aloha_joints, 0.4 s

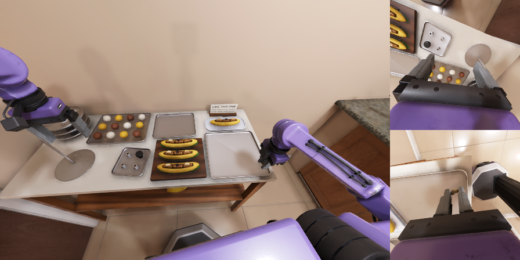R joints 143 111 39 136 -57 -127 -8, 330 -373 62, 1 1 -100, -100 9 0, 20. L joints 168 16 0 98 7 -84 27, 479 320 265, 0 0 -100, 0 100 0, 94. Torso joints 677. Base. Camera 126 -18 591, 65 -15 -74, -22 -98 0
[2.940, 0.287, 0.008, 1.717, 0.120, -1.460, 0.473, 1.00, 2.488, 1.942, 0.681, 2.381, -0.995, -2.211, -0.136, 0.21, 0.677, 0.000, 0.000, 0.000]

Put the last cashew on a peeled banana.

[2.939, 0.288, 0.008, 1.716, 0.120, -1.461, 0.473, 1.00, 2.436, 1.205, 0.660, 2.256, -0.938, -1.587, -0.485, 0.20, 0.677, 0.000, 0.000, 0.000]
